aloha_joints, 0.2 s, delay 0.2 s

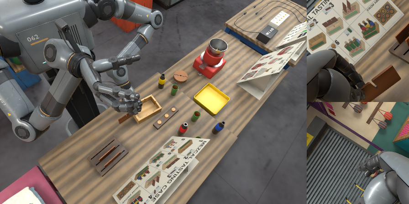R joints 43 10 -37 126 -23 -73 136, 538 53 652, 60 79 14, 80 -60 1, 96, tips 17 -13 122, 29 106 123, 6 107 125, -18 107 121. L joints 6 65 -67 138 -15 -69 83, 370 146 128, 8 2 -100, -100 7 -7, 0, tips 16 -41 123, 24 -55 124, 6 -55 124, -13 -42 57. Torso joints 817. Camera 748 -98 979, -35 38 -86, 63 78 8
[0.108, 1.138, -1.171, 2.404, -0.265, -1.203, 1.457, 0.00, 0.016, -0.041, 0.123, 0.024, -0.055, 0.124, 0.006, -0.055, 0.124, -0.013, -0.042, 0.057, 0.747, 0.180, -0.652, 2.198, -0.405, -1.268, 2.375, 1.00, 0.017, -0.013, 0.122, 0.029, 0.106, 0.123, 0.006, 0.107, 0.125, -0.018, 0.107, 0.121, 0.817]

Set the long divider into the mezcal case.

[-0.051, 1.526, -1.050, 2.421, -0.327, -0.852, 1.621, 0.00, 0.022, -0.075, 0.104, 0.022, -0.036, 0.115, 0.006, -0.039, 0.114, -0.013, -0.041, 0.058, 0.746, 0.180, -0.652, 2.198, -0.406, -1.269, 2.375, 1.00, 0.017, -0.013, 0.122, 0.029, 0.106, 0.124, 0.006, 0.107, 0.125, -0.018, 0.107, 0.121, 0.817]
